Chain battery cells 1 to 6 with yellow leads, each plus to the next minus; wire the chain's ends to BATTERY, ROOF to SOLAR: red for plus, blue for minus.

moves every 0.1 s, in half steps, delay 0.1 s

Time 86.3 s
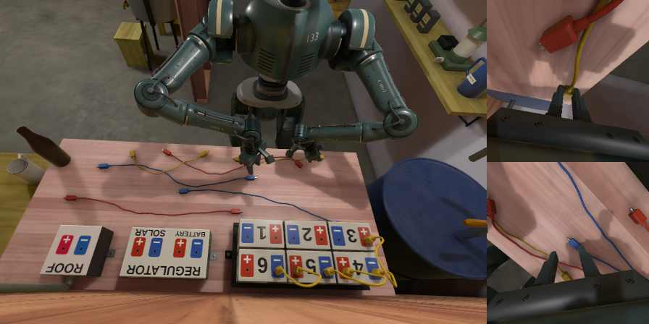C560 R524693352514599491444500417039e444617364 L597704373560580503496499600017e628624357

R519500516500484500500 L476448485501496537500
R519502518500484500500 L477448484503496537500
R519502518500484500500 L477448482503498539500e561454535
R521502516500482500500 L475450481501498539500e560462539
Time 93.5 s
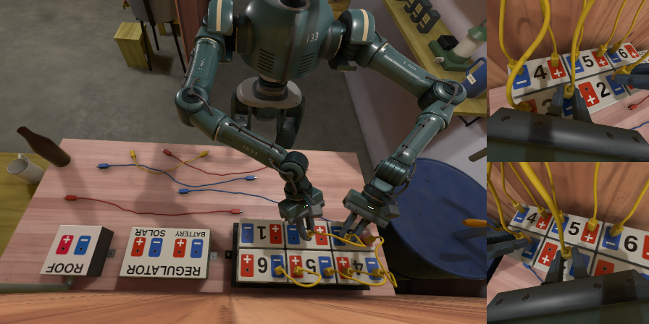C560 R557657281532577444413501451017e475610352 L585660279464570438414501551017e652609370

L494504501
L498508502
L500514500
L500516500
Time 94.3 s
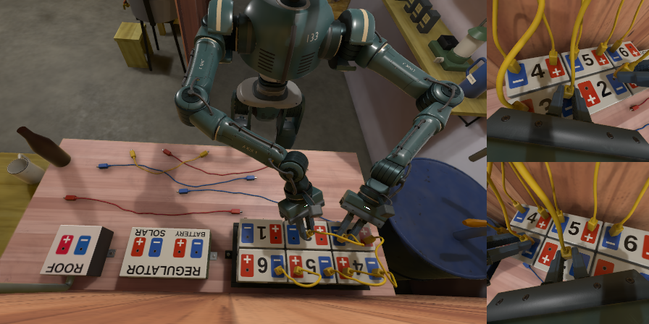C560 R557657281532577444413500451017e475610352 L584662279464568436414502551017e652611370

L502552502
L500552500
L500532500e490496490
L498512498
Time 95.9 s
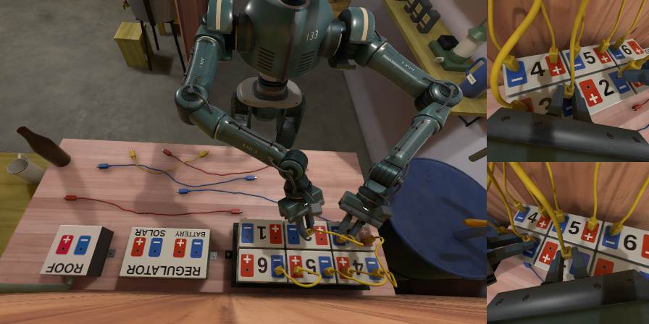C560 R557656282532576444413500451017e475610352 L584664279464568436414502551017e651611369

L498502500
L498500500
hold
hold
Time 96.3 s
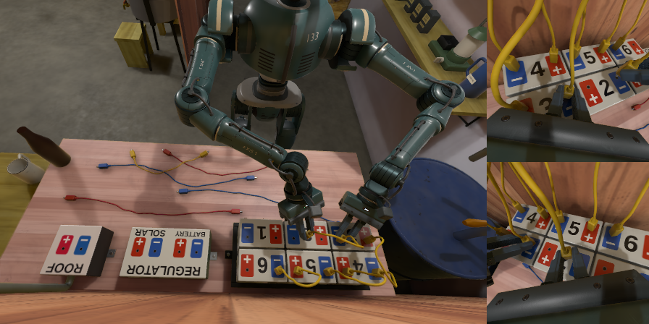C560 R557657281532577444413501451017e475610352 L584664279464569438414501551017e651610369

hold
L498500502500500500514
hold
hold
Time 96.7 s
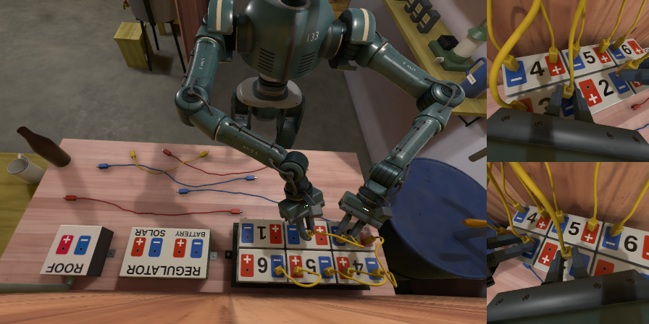C560 R557657281532577444413501451017e475610352 L584664279464569438414501551025e651609369

hold
L502500500
L504494503
L505486507
L510476514
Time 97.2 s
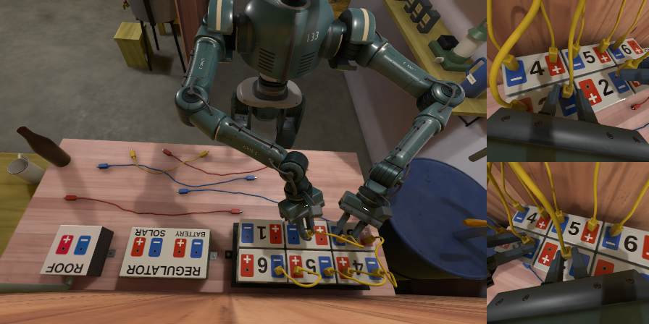C560 R557657281532577444413501451017e475610352 L584664280464570438414501551031e651609369

L514470521
R504500501 L520468524
R512500500 L522470526
R524498500498500500500 L526478527
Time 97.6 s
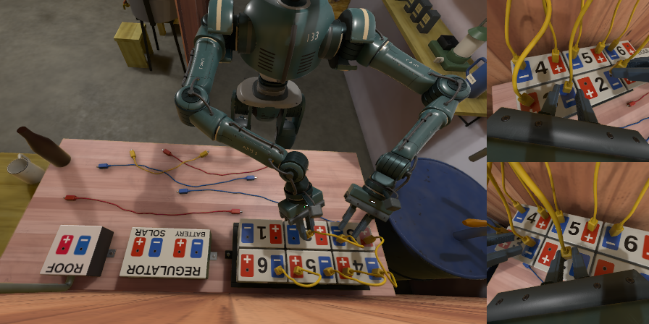C560 R557657281532577444413501451017e475610352 L587658284464569437414501551031e655607373

R537498499 L528486525
R547500498498500500500 L530494524
R551506499498500500500 L532500524
R545510500 L531504522
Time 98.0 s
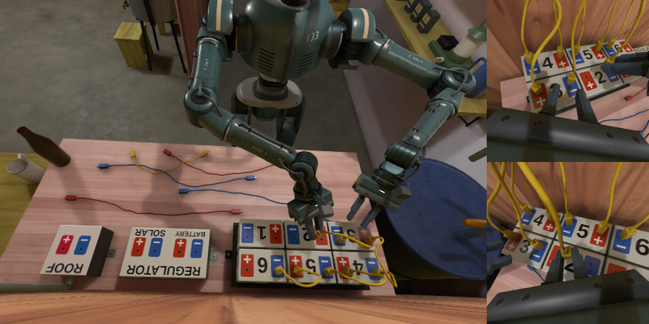C560 R564657281532576444413500451017e481610351 L592655289464569437414501551031e661606379

R533514500 L527506519
R518514499498500500500 L519504516
R508510499 L514504511
R502506500
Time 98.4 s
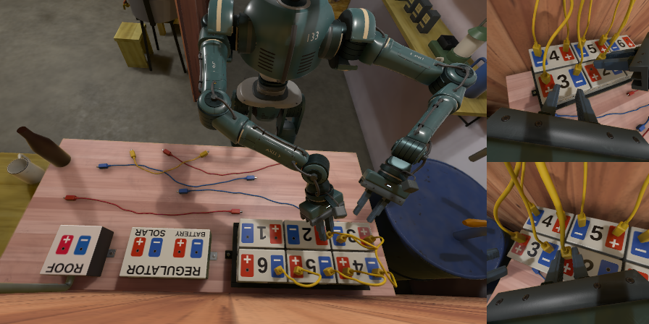C560 R571659281532576443413500451017e489612351 L598655293464569437414501551031e665606385

R500502500
hold
hold
hold
R498506498500500498500
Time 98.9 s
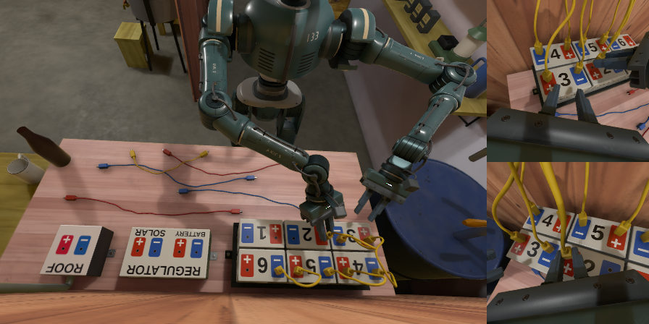C560 R572660281532575443413500451017e489613351 L599656294464570438414501551031e665606386

R496512497
R496514497
R498512500
R500514500
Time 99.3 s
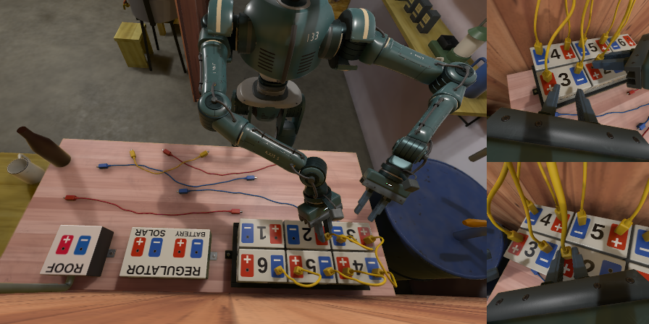C560 R571662281533575443413501451017e488614352 L599656294464570438414501551031e665606386

R500516500e504502499
R498516502 Le500496498
R497520506
R497538504
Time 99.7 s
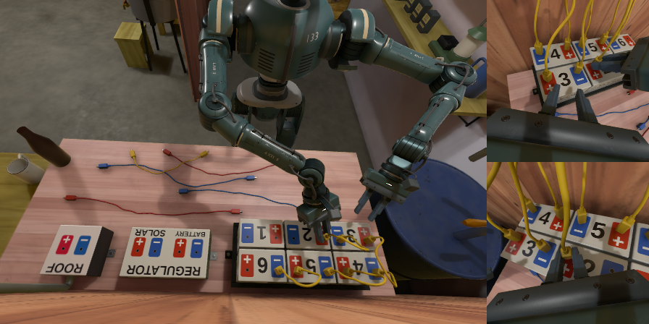C560 R571664281533574442413501451017e488614352 L599655294464569437414501551031e665606386

R498554502
R498560502
R498558500
R498532500
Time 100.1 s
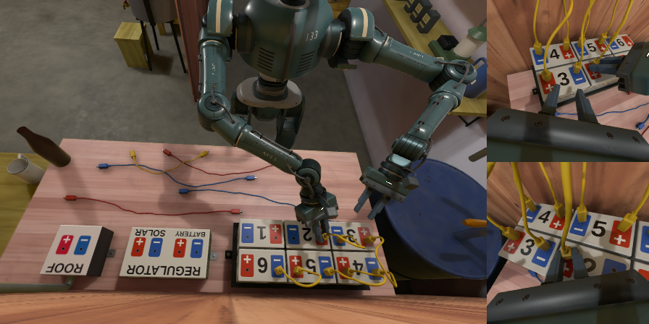C560 R571666281535572440413501451017e488617352 L599655295464569437414502551031e665605386

R500508498
R500502498
hold
hold
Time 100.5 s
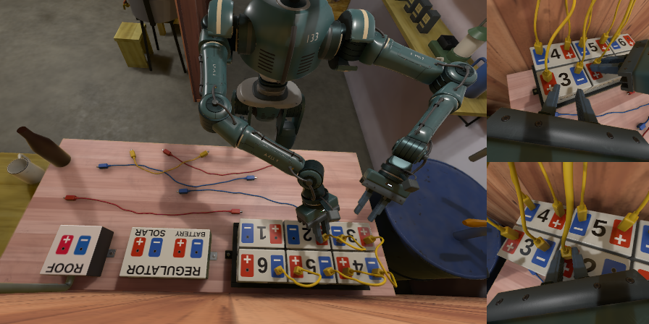C560 R571666281533575443413501451017e488616352 L599656294464570438414501551031e665606385

hold
R500502500500500500514
hold
hold
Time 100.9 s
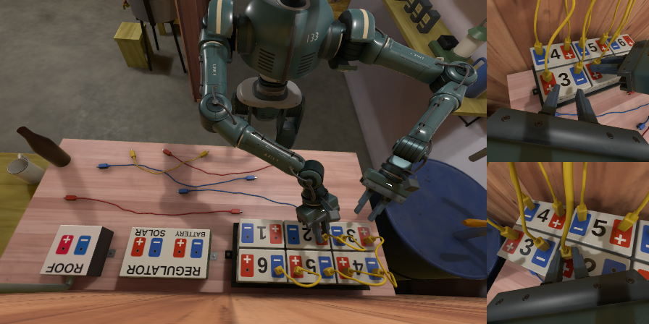C560 R571666281533575443413501451022e489616352 L599656294464569438414501551031e665606386

hold
R500498500
R500492502
R497484508
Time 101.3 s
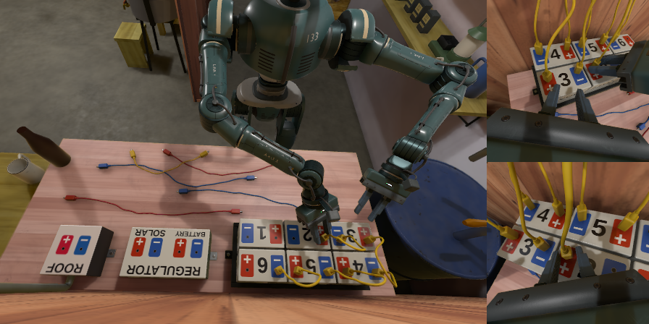C560 R571666281533575443413501451031e489616352 L599656294464569438414501551031e665606386

R491474515e478478498
R487466524
R490468533
R496476542
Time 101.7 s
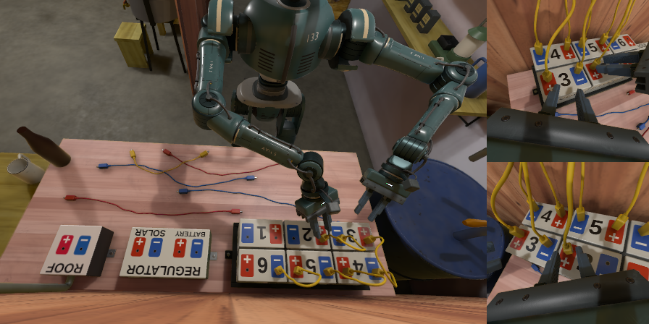C560 R569660285533575442413501451031e485612351 L599656294464569438414501551031e665605386

R504488543
R511498543
R512504533
R510504522
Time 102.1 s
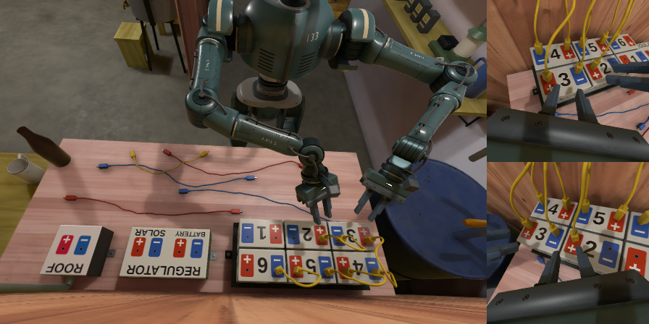C560 R570658294533575442413501451031e481611351 L599656294464570438414501551031e665605386

hold
R502502502
hold
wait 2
B500497500
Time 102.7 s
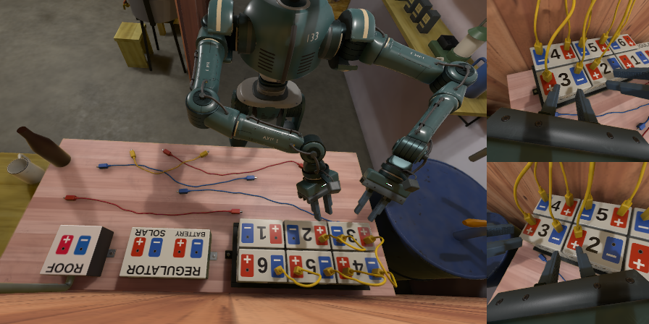C560 R571658296533575443413501451031e481611351 L599656294464570438414501551031e665605385

B500491500
B500484500
R498500500500500498500 B500479500
B500474500
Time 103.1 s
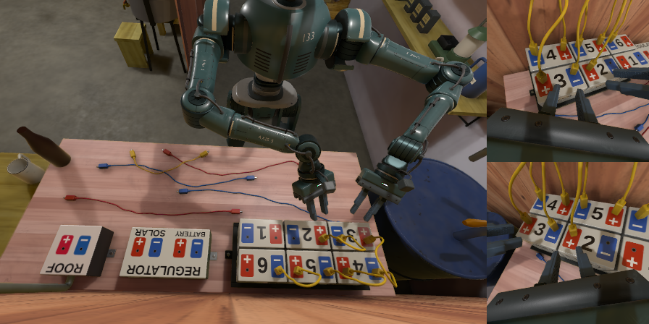C560 R567658296533575443413501451031e478611351 L595656294464569438414501551031e662605386

R500500500 B500469500
B500466500
B500465500
B500465500
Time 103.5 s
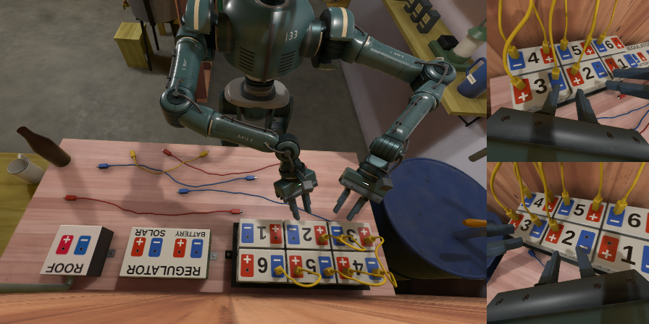C560 R553658296533575443413501451031e465611352 L581656294464570438414501551031e649605386

B500466500
B500468500
B500471500
R500500500 B500475500
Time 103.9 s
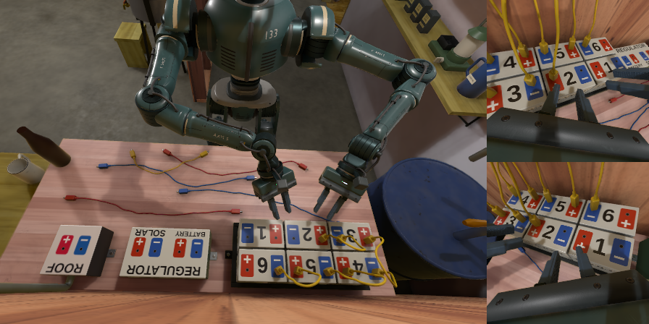C560 R539658296533575443413501451031e450611352 L567656295464570438414501551031e635605386

B500480500
B500486500
B500493500
hold
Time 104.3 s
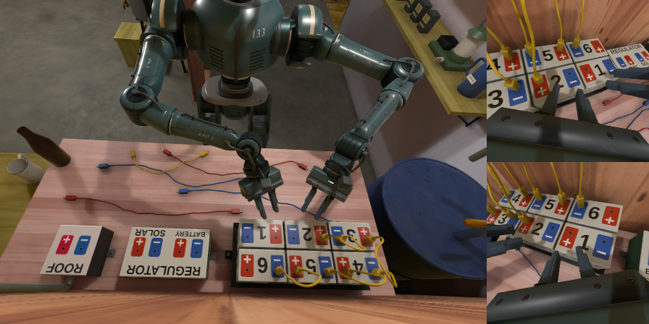C560 R531658296533575443413501451031e441611352 L559656295464570438414501551031e626605386

hold
hold
hold
hold
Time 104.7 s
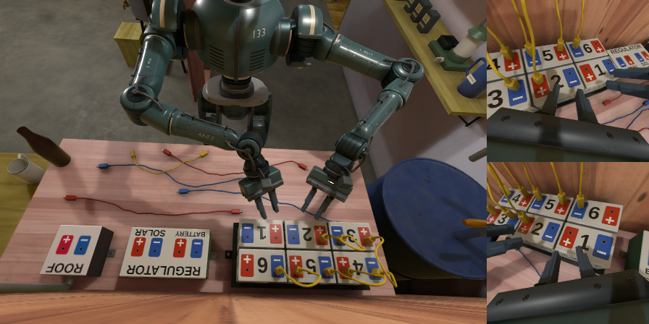C560 R531658296533575443413501451031e441611352 L559656295464570438414501551031e625605386

R491502506504500503500 L495502505502502500509
R477506514508500503500 L490506512502504498500
R455510524513500506500 L477512524505508497500
R437516535519500509500 L465518536507514497500
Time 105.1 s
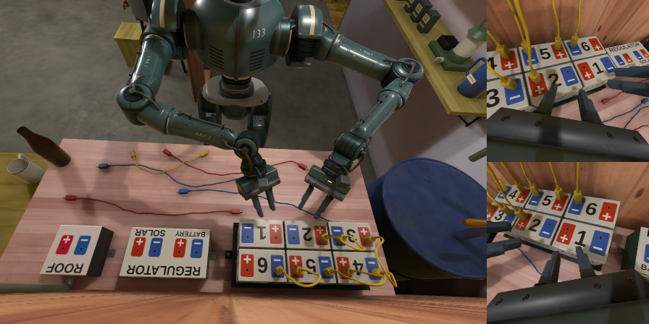C560 R528659298532578445413501451031e439611352 L558657296464571439415501552040e625605386

R418520546524500513500 L457522545509518496500
R409522553526500515500e435490512 L454524551511518496500
R405522554528500515500e436486515 L452524552511518496500
R402524555530502516500 L450524552511520496500
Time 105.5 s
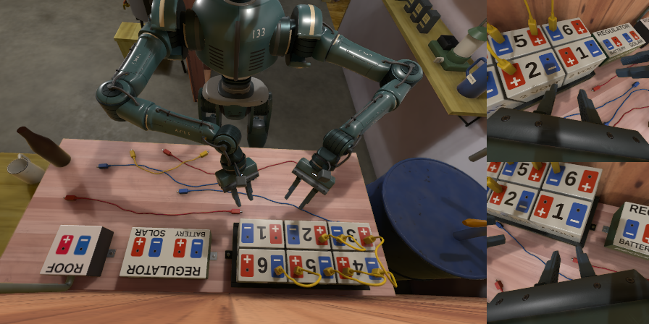C560 R510663308524588459413501451031e427610354 L548661306459575449422499562040e624606385

R402524555530500516500 L450526552513520494500
R404524556529500518500 L452524552513520494500
R404524556529500518500 L451524554511518496500
R404524556530500516500 L452524552511518496500e482498476
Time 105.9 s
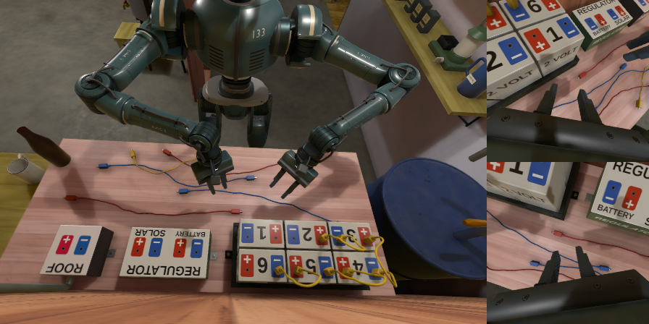C560 R490668320513597479413501452031e413609358 L538666317455581462432496573040e622607381

R402524555530500516500 L450526552511520496500
R402524555529500518500e454496528 L450524552511520496500
R404524556529500518500e454494530 L452526552511520494500
R405522554530502516500 L452524552511520494500
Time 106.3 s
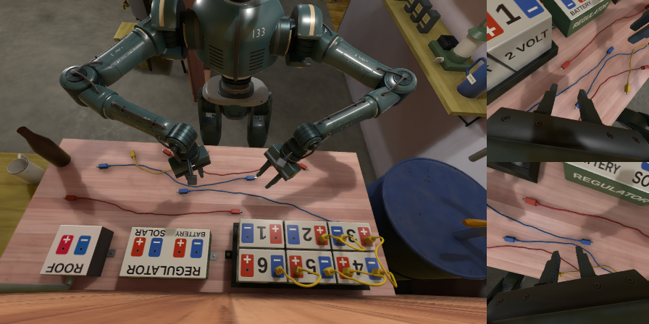C560 R469673331501600499413501452031e402609365 L527672328453585475442492581040e618607376

R404524556530502516500 L452524552513518496500
R405524554530500516500 L452524552513518496500
R405526554530500516500 L452526552511520496500
R405526554527500517500 L452526552511520496500e455504465
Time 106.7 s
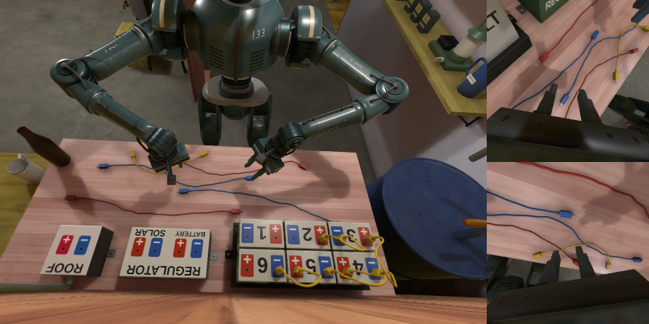C560 R449678342490597521412501452031e393610372 L517677339454588489454486588040e611610370

R405528554527500517500 L452526552511520496500e455508467
R407528554528500515500 L452526550511518496500e453514469
R407528554530500516500 L452528550511518494500
R407530554529500518500 L452526550511518494500
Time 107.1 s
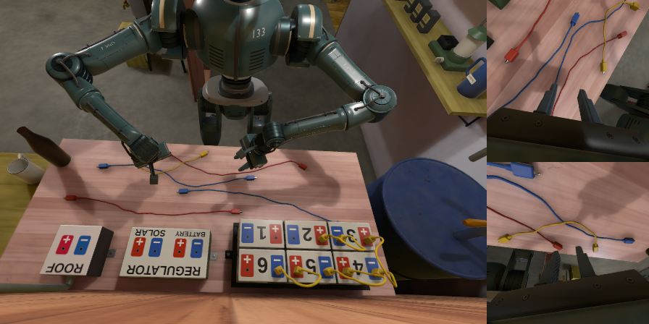C560 R428683354480589540412501452031e386611379 L506683350456590503466481592040e602612363

R405532552527500517500 L452528552511520496500
R407534552528500515500e486508520 L452528550511520496500
R412536549528500515500 L452530550511520496500
R418538546526500515500 L455530549511518496500
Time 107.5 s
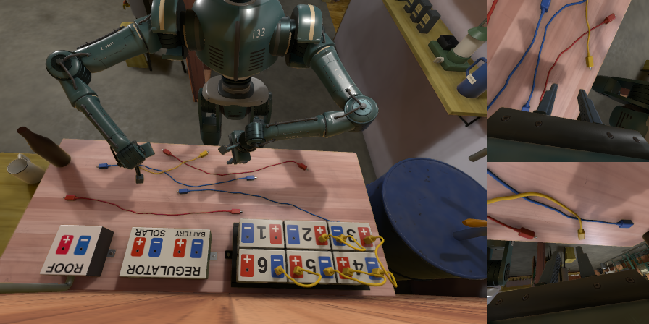C560 R408690365470576557412501453031e382614385 L496689361461591516479474594040e590616357

R434538539520500512500 L457530545511516496500
R453532526515500509500 L462526540509516496500
R473522513 L472520529507512497500e459512492
R489514506504498503500 L482514519504506499500
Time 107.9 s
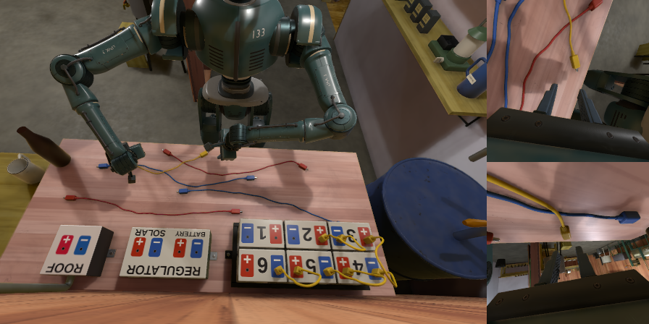C560 R396698372464565567412500453031e381617387 L487695370467590527490468594040e578622354

L492506509502504500500
hold
hold
hold
hold
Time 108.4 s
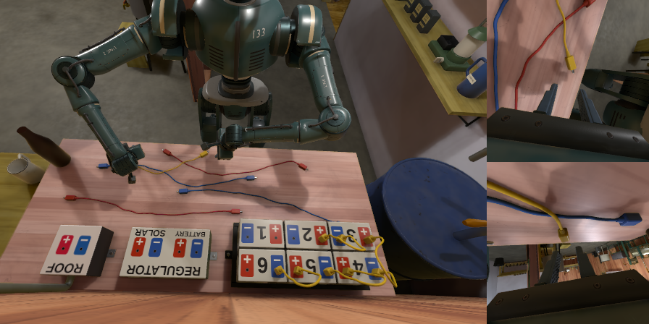C560 R395699372463564568412500452031e382618386 L485696372468590530492466594040e574623353

R502520500500504500500
R502538500500506500500
R502542502
R502536500
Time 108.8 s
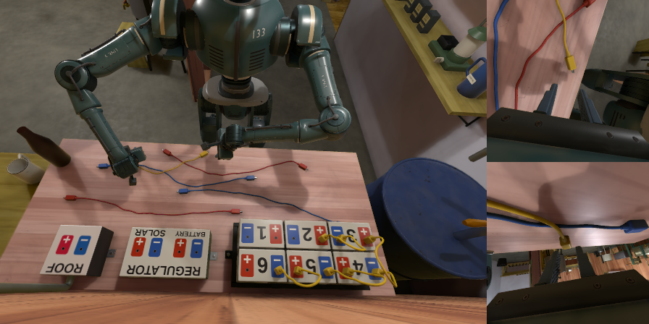C560 R395704373465564569411500455031e383620385 L485696372468590530492466594040e574623353

R500522500
R500510500498500500500
R500504498
hold
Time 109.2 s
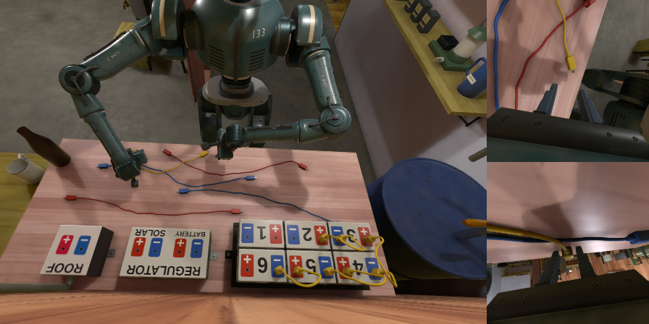C560 R395708373465564568411500455031e384623384 L485696372468590530492466594040e574623353

R500502500500500500469
hold
hold
hold
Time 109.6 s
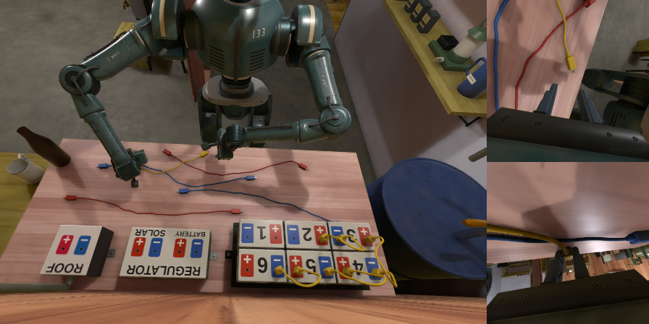C560 R395708373465564568411500455017e385623384 L486696372468590530492466594040e574623353

hold
hold
R502498498499498496500
R505492497498494491500 L500496500
R511482494494490487500 L498494502
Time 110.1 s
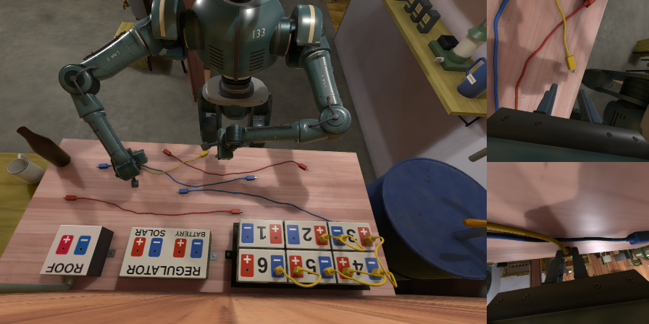C560 R396708372466565568411501454017e384623384 L485696372468590530492466594040e574623353

R516474491491486480500 L498492502
R521468487490482476500 L497494504
R525466484489480472500 L497496504502500500500
R528464483487480469500 L498500502
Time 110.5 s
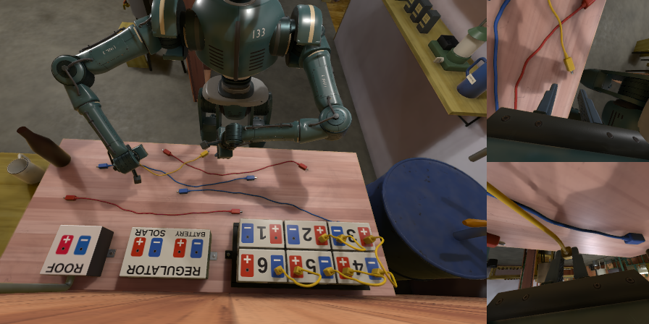C560 R399702370469574559418511443017e381619388 L485695372468590530492466594040e574623353

R528464483487480469500 L500504502
R528466483489480470500 L500504502500502500500
R530468483489478470500e489476516
R530468481489478472500e489478518
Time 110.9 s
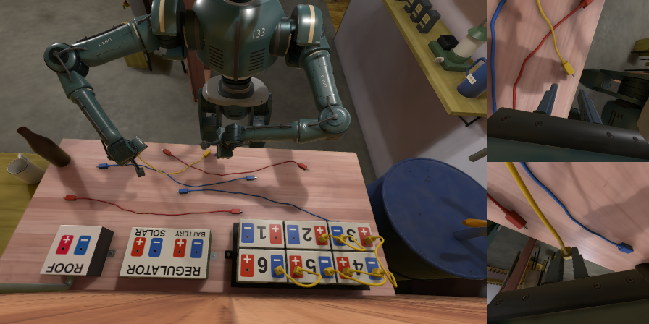C560 R405695367479585549432523431017e377614394 L485695373468590531493465594040e574623353

R530468481487480471500
R532470481487480469500
R530470481487480469500
R532470479489478470500
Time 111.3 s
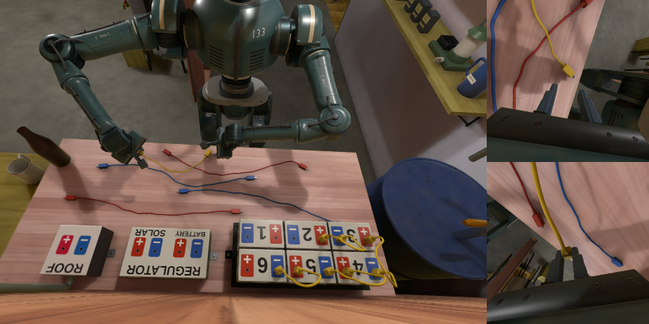C560 R412688363492592538449529419017e374611398 L485695373468590531493465594040e574623353

R532470479489478472500
R532470479487480471500
R530470481487480469500
R530470479487480469500
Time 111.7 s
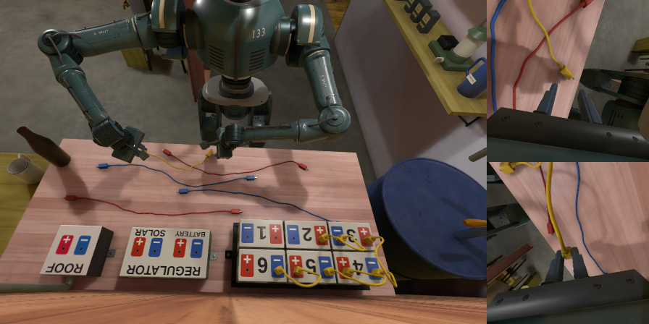C560 R419681358507595530469530410017e373609401 L485695373468590531493465594040e574623353

R532470479489478470500
R532470479489478472500
R532470479487480471500
R532472481487480469500
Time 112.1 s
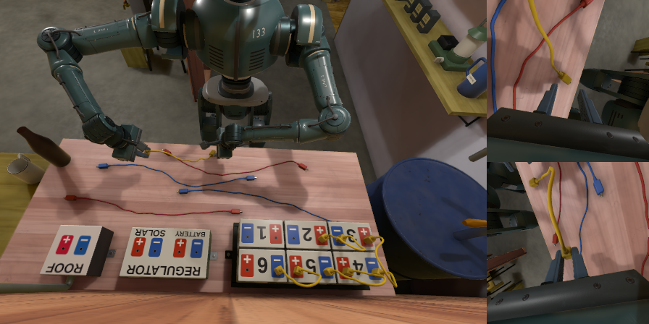C560 R425675354524594524491527404017e372608403 L485695373468590531493465594040e574623353

R532472481487480469500
R532472479489480470500
R533470477489478472500
R532470479487478471500
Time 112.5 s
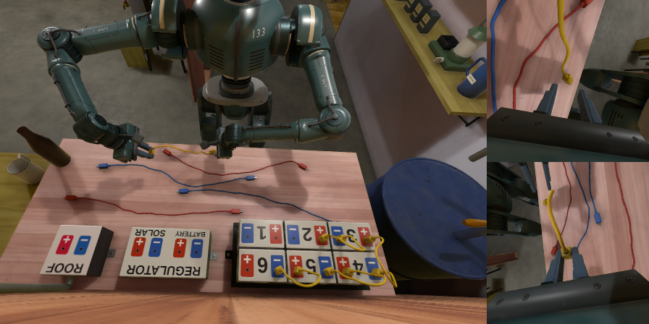C560 R432669350541588521511518402017e372608404 L485695373468590531493465594040e574623353

R532470481487480469500
R530474483489482472500
R526476482490484476500
R519482487493488482500
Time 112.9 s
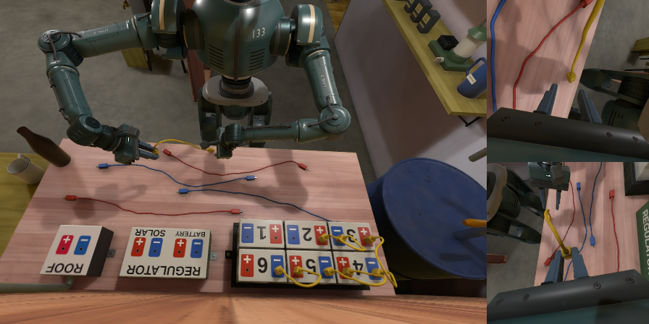C560 R439663346556580521528506404017e373609401 L485695373468590531493465594040e574623353

R514488492494492487500
R507494497497496493500e501494496
hold
hold
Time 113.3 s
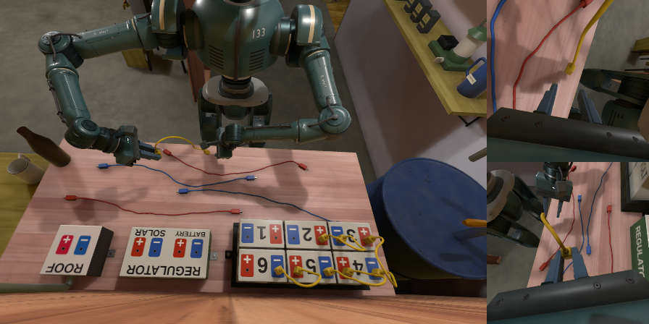C560 R441661344561576522533500406017e373609400 L485695373468590531493465594040e574623353

hold
hold
hold
hold
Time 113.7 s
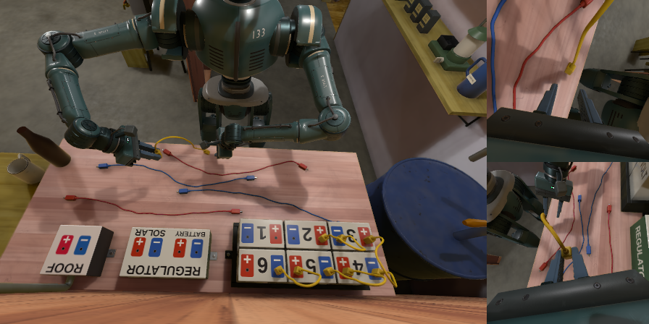C560 R441660344561576522533500406017e373609400 L485695373468590531493465594040e574623353

L496504499500502502500
L490508500501506504500
L479514502501510506500
L471520503501514506500
